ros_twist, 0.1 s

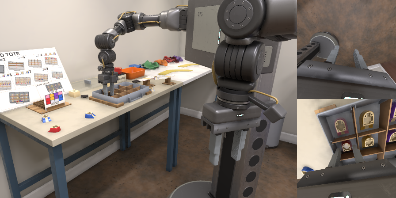R 463 -404 40, 0 0 -100, -82 -57 0, 36. L 350 434 152, 0 0 -100, 100 -1 0, 46. Base. Camera 646 765 425, -32 -89 -33, -94 33 1

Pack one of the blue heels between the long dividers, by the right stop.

right_twist: {linear: {x: 0.021, y: 0.028, z: 0.157}, angular: {x: 0.01, y: -0.02, z: 0.10}}
right_gripper: {position: 0.036}
left_twist: {linear: {x: 0.000, y: 0.000, z: 0.000}, angular: {x: 0.00, y: 0.00, z: 0.00}}
left_gripper: {position: 0.046}
cmd_vel: {linear: {x: 0.000, y: 0.000}, angular: {z: 0.00}}
